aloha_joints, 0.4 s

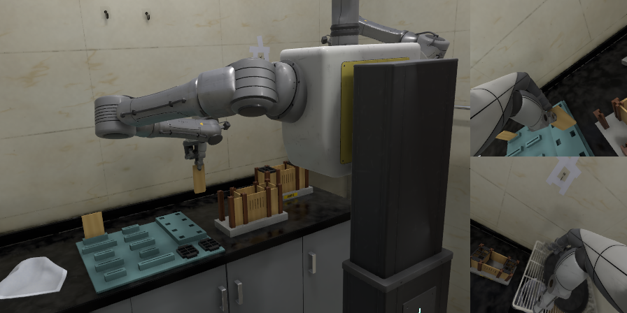R joints 58 88 -33 86 -99 77 -158, 634 -480 533, 0 0 -100, 99 -14 0, 104, tips 9 -10 133, 25 112 135, 7 113 135, -11 113 131. L joints 66 53 -83 119 30 -74 93, 641 130 265, 5 0 -100, -100 1 -5, 0, tips 17 -43 134, 18 -57 135, 7 -49 68, -11 -47 60. Torso joints 797. Base. Camera -608 692 647, 84 -48 -25, -51 -86 -5
[1.148, 0.918, -1.449, 2.079, 0.529, -1.288, 1.617, 0.00, 0.017, -0.043, 0.134, 0.018, -0.057, 0.135, 0.007, -0.049, 0.068, -0.011, -0.047, 0.060, 1.009, 1.530, -0.582, 1.508, -1.727, 1.337, -2.755, 1.00, 0.009, -0.010, 0.133, 0.025, 0.112, 0.135, 0.007, 0.113, 0.135, -0.011, 0.113, 0.131, 0.797, 0.000, 0.000, 0.000]

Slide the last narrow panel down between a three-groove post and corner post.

[1.227, 0.694, -1.448, 2.012, 0.556, -1.435, 1.692, 0.00, 0.020, -0.068, 0.122, 0.023, -0.031, 0.122, 0.007, -0.048, 0.068, -0.011, -0.047, 0.060, 1.010, 1.530, -0.582, 1.511, -1.728, 1.339, -2.752, 1.00, 0.009, -0.010, 0.133, 0.025, 0.112, 0.135, 0.007, 0.113, 0.135, -0.011, 0.113, 0.131, 0.797, 0.000, 0.000, 0.000]
